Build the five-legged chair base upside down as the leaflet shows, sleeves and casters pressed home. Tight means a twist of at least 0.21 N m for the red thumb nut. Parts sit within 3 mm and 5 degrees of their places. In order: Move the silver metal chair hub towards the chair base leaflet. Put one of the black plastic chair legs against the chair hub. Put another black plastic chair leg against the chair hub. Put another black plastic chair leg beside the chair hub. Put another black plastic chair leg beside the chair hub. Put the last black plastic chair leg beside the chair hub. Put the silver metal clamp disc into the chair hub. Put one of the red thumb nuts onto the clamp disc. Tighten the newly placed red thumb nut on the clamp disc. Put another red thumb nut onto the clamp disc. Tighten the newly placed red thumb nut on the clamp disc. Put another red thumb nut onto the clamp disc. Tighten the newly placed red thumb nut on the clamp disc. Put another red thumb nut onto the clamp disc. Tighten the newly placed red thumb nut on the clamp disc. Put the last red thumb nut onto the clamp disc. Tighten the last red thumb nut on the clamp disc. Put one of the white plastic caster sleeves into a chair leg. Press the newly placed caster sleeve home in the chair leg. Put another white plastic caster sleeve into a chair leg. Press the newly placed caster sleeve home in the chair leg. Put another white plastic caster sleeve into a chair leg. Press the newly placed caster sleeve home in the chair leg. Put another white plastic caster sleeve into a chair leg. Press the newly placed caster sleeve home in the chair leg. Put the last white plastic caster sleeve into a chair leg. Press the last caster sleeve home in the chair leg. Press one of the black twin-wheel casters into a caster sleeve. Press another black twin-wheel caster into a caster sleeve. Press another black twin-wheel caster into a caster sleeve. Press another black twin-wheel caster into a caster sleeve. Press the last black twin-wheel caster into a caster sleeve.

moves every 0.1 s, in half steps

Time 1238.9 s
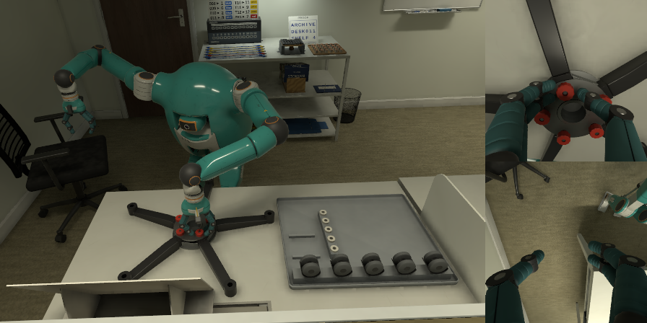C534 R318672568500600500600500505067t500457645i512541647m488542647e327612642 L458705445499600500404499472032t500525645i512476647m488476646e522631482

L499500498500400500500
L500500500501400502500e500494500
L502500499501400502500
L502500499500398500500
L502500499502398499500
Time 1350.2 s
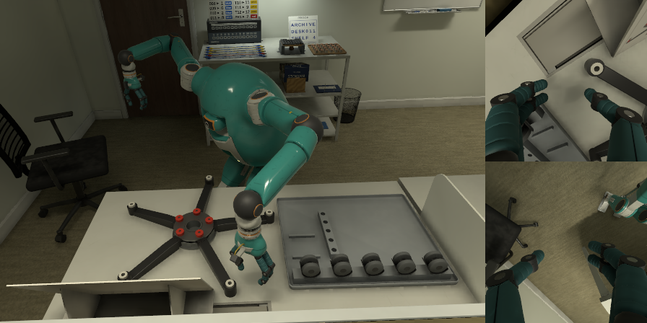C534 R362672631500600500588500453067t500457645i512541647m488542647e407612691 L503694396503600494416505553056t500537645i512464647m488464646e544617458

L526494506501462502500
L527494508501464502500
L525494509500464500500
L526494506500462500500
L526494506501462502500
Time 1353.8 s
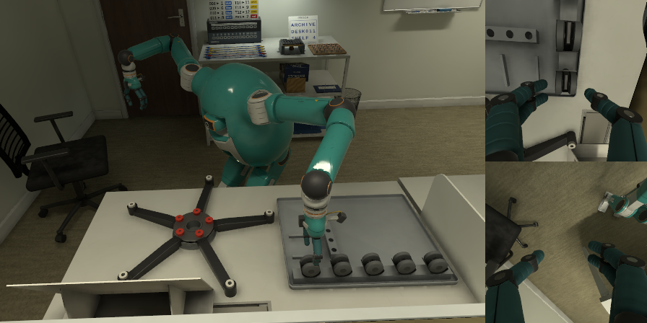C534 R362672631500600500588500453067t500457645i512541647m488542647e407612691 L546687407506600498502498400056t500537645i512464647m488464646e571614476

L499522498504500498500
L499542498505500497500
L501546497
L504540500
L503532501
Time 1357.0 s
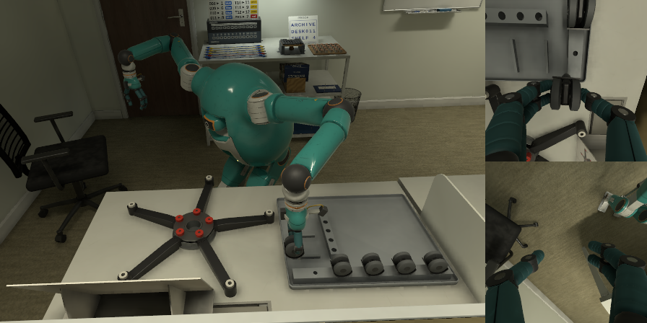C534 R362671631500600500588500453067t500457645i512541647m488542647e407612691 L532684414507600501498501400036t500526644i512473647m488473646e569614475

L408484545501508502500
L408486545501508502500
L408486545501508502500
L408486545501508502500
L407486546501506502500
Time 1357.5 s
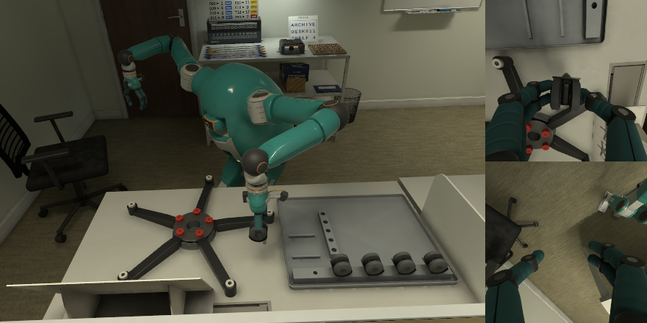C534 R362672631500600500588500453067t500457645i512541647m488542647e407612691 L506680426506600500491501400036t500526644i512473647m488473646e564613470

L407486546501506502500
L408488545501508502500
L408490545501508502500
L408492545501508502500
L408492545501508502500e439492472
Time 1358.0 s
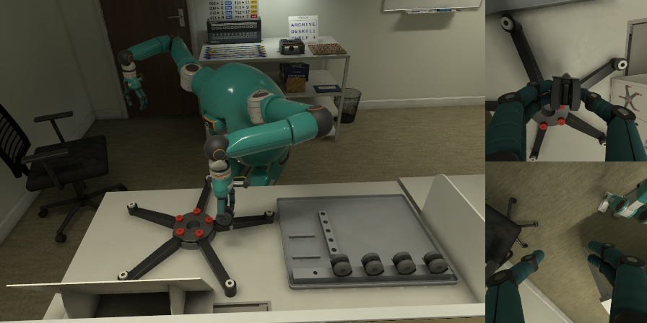C534 R362672631500600500588500453067t500457645i512541647m488542647e407612691 L481677439505600500483501401036t500526644i512473647m488473646e551613462

L408494543501506502500
L406494544499506503500
L407498546499508503500
L408498545501508502500
L408498545501506502500
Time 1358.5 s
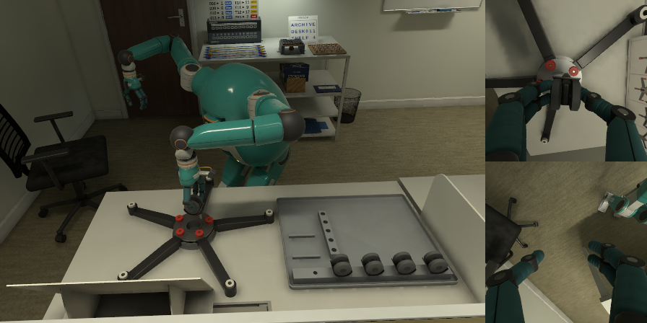C534 R362672631500600500588500453067t500457645i512541647m488542647e407612691 L455676452504600500477501403036t500526644i512473647m488473646e530612455

L407500546501508502500e416494491
L408502545500508504500e412494498
L407504546499508503500
L408506545501506502500
L408506545501506502500
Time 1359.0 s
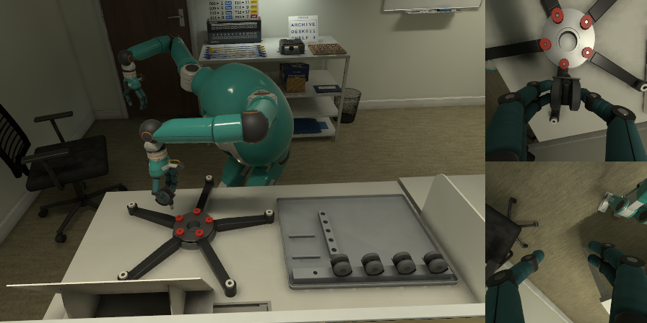C534 R362672631500600500588500453067t500457645i512541647m488542647e407613691 L429678464502600500470501404036t500526644i512473647m488473646e504612455

L410510544499508503500
L408508545499508503500
L408508545499508503500e410506531
L408508545499508503500e409506538
L408508545499508503500t500463482m500532487e412510543
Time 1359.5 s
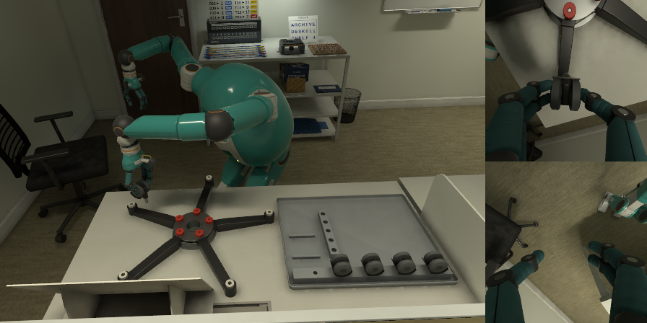C534 R362672631500600500588500453067t500457645i512541647m488542647e407612691 L404680477501600500463500407036t500526644i512473647m488473646e479614462

L409510547501506502500e416512550
L422510540499506503500e430514547
L438516532499506503500
L464520517
L485520506
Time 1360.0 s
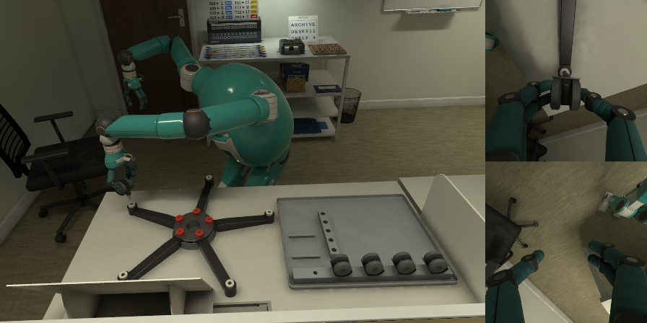C534 R362672631500600500588500453067t500457645i512541647m488542647e407612691 L387685485500600500459500409036t500526644i512473647m488473646e461619474

hold
hold
L502500499
hold
hold
hold
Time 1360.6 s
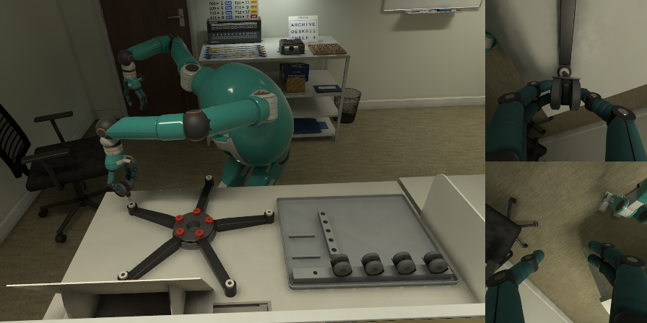C534 R362672631500600500588500453067t500457645i512541647m488542647e407612691 L387686485500600500459500409036t500526644i512473647m488473646e461619474

L499512503502500499500
L497524506504500498500
L498526505
L498520501
L500520500
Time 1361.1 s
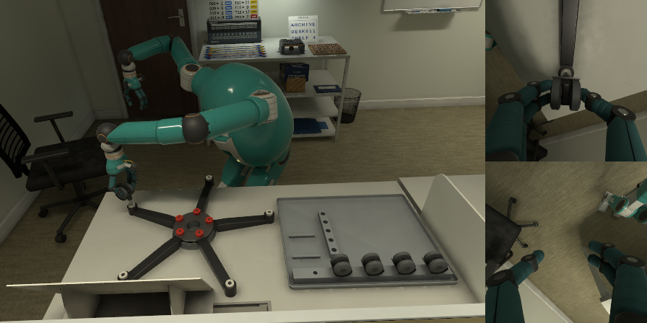C534 R362672631500600500588500453067t500457645i512541647m488542647e407612691 L387691486501600501459501409036t500526644i512473647m488473646e460622474

L500522500
L500524500
L500522500
L500514500
hold
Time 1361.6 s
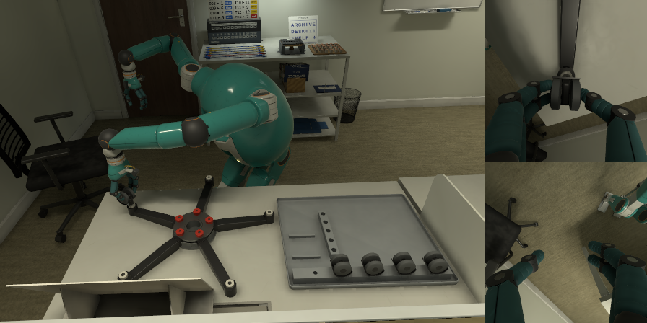C534 R362672631500600500588500453067t500457645i512541647m488542647e407612691 L387697486501600501459501409036t500526644i512473647m488473646e459625474

hold
L501508502
L503518501
L503522501
L504526500
L504532500t500462481i500531488m500531489
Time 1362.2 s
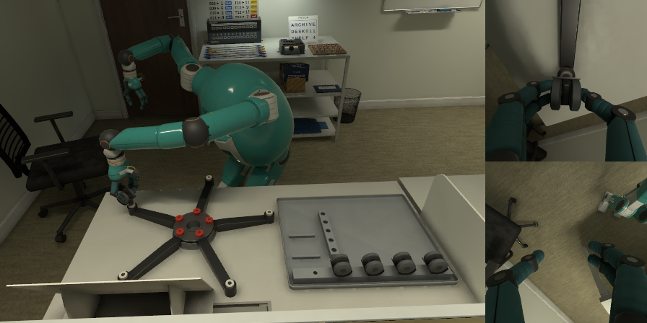C534 R362672631500600500588500453067t500457645i512541647m488542647e407612691 L387697486499600501459501409036t500526644i512473646m488473646e460626474

L505536502
L507536501
L506532499
L504522500
L502510499
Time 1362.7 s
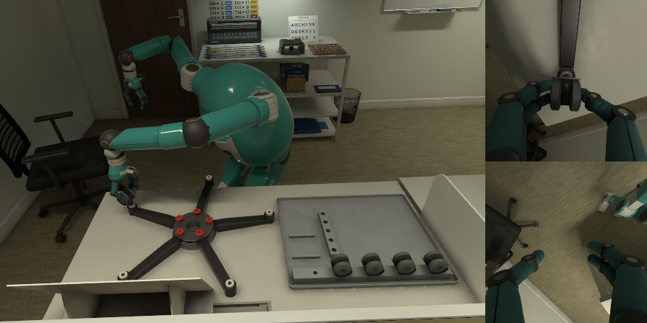C534 R362672632500600500588500453067t500457645i512541647m488542647e407612691 L387697486499600501459501409036t500526644i512473646m488473646e460626473

L502498499
L500488500
L500486500
hold
hold
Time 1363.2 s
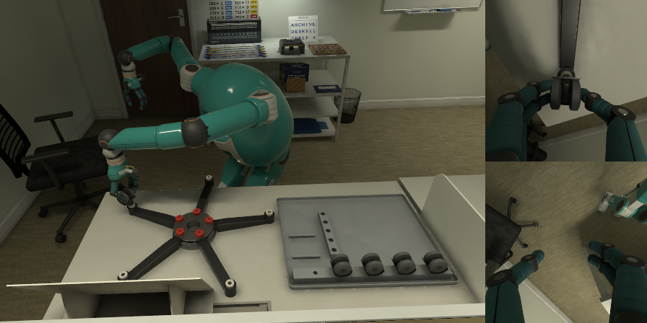C534 R362672631500600500588500453067t500457645i512541647m488542647e407612691 L387697486501600501459502409036t500526644i512473646m488473646e459626474

L500494500t500480493i500517495m500517495
L500500500t500500499i500501500m500501500
Lt500501500i500499500m500499500
Lt500502500i500498500m500498500
Lt500503500i500497500m500497500
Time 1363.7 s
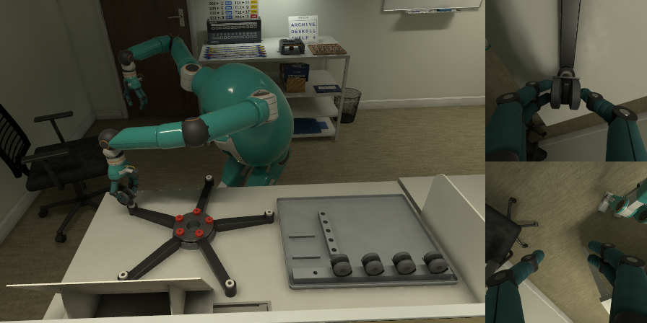C534 R362671631500600500588500453067t500457645i512541647m488542647e407612691 L387696486500600501459501409041t500529645i512470647m488470647e460626474

L500498500t500507500i500493500m500493500
L500490500t500507501
L500480500m500496500
L500470500i500498500
L501466502
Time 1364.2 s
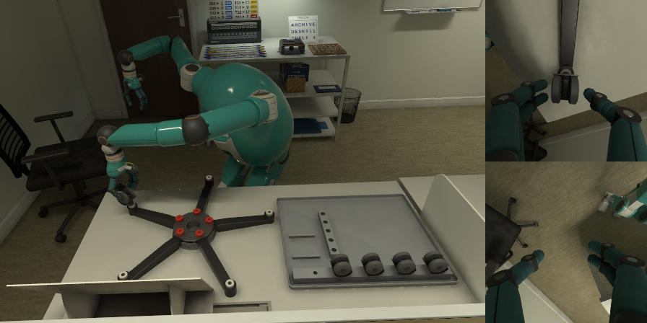C534 R362672631500600500588500453067t500457645i512541647m488542647e407612691 L387692486500600501459501409055t500536646i512464647m488464647e460623474

L501476502t500501500
hold
hold
hold
hold
L515492481
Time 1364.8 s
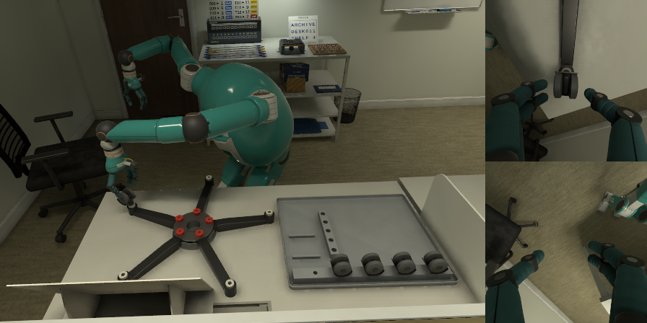C534 R362672631500600500588500453067t500457645i512541647m488542647e407612691 L387689486500600501459501409055t500537646i512464647m488464647e460622474

L528482460500502500500
L539474442
L548474433499502498500
L551476427
L552480424
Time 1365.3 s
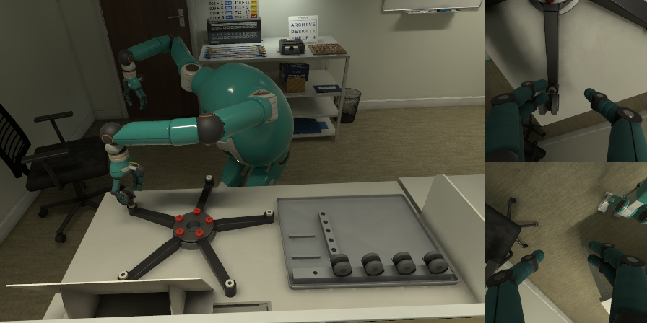C534 R362672631500600500588500453067t500457645i512541647m488542647e407612691 L399682468501600501458501409055t500537646i512464647m488464647e472618465

L554488423499502498500
L554494423497502499500e550488475
L554500423
L552504424499500498500
L550512425498502496500
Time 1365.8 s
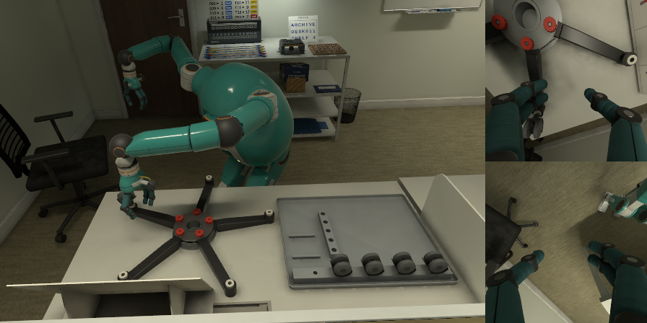C534 R362672631500600500588500453067t500457645i512541647m488542647e407612691 L413682449502600500457500410055t500537646i512464647m488464647e486617458

L548512429
L537514446
L524510464497500499500
L512504484
L504502495
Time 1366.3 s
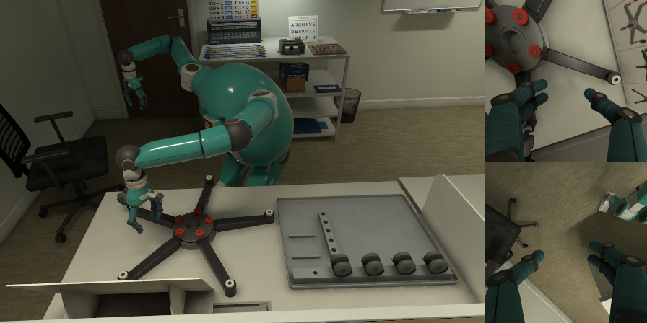C534 R362672631500600500588500453067t500457645i512541647m488542647e407612691 L421684436503600498456499410055t500537646i512464647m488464647e492619456

hold
hold
hold
B499503505
B497508513
B494514521
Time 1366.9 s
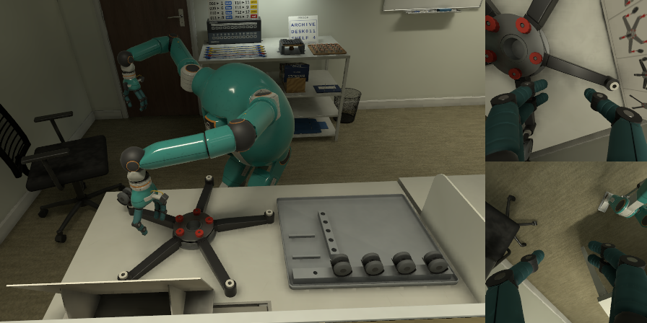C534 R363672627500600500590500455067t500457645i512541647m488542647e407612688 L427684434503600498458499409055t500537646i512464647m488464647e496619455

B492519529
B490524537
B488528543
B487531547
B486533551
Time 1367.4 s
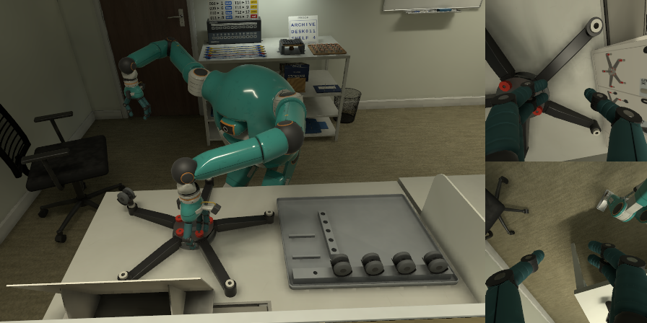C534 R374672600500600500595500470067t500457645i512541647m488542647e407612669 L467684419503600498473499404055t500537646i512464647m488464647e529619451

B485534553
B484534555
B485534554
B486532551
B487530547
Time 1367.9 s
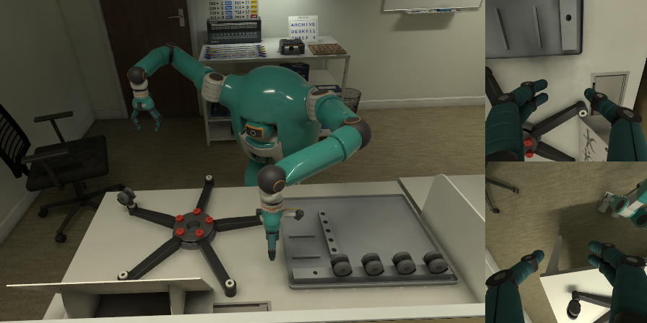C534 R393671568500600500599500490067t500457645i512541647m488542647e411612642 L522684410503600499493499400055t500537646i512464647m488464647e576619454

B488527542
B490523536
B493518529
B495513520
B497508512
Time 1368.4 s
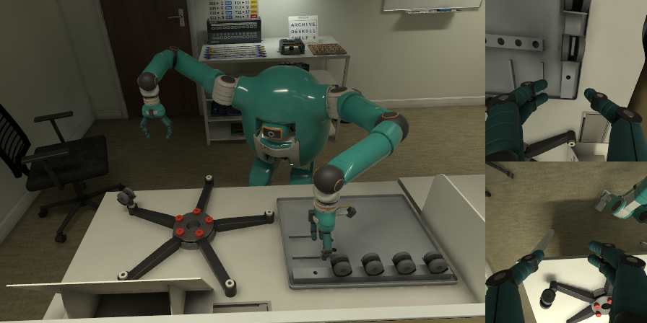C534 R407672552500600500600500501067t500457645i512541647m488542647e417612626 L552684410503600500505499400055t500537646i512464647m488464647e604619460

hold
hold
hold
hold
hold
